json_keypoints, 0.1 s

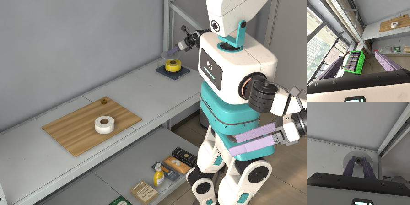R 36 -781 893, 42 -64 -64, -84 -54 -1, 29. L 273 472 1226, 79 -35 -50, -57 -73 -39, 128. Base. Camera 727 1168 1904, -24 -80 -56, -96 29 0
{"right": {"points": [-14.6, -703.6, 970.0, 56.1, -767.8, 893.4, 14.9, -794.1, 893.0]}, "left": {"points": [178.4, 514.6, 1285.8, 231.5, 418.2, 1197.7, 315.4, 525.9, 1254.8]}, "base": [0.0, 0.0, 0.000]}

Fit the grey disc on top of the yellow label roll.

{"right": {"points": [-30.9, -711.5, 968.6, 24.8, -786.0, 892.1, 7.5, -796.2, 892.1]}, "left": {"points": [178.5, 514.6, 1285.9, 231.6, 418.3, 1197.7, 315.5, 526.0, 1254.8]}, "base": [-0.2, 0.0, 0.000]}
